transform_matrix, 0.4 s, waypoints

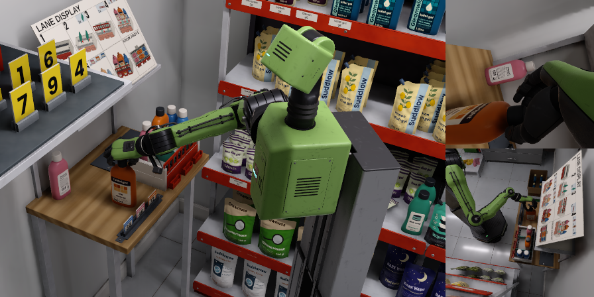R 430 -477 1034, 6 -58 -81, 98 -10 15, 39, tips 16 19 125, 24 73 126, 6 74 125, -10 40 66. Base. Camera 462 973 2125, -20 -79 -58, -98 19 7
matrix: 0.171 0.983 0.064 0.430 0.808 -0.103 -0.580 -0.477 -0.564 0.150 -0.812 1.034; gripper: 0.039; thumb: 0.016 0.019 0.125; index: 0.024 0.073 0.126; middle: 0.006 0.074 0.125; ring: -0.010 0.040 0.066
base: 0.000 0.000 0.000

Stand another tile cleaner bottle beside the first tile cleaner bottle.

matrix: 0.175 0.982 0.067 0.430 0.806 -0.103 -0.583 -0.477 -0.566 0.156 -0.809 1.035; gripper: 0.028; thumb: 0.015 0.021 0.125; index: 0.024 0.064 0.126; middle: 0.006 0.066 0.125; ring: -0.010 0.040 0.065
base: 0.000 0.000 0.001
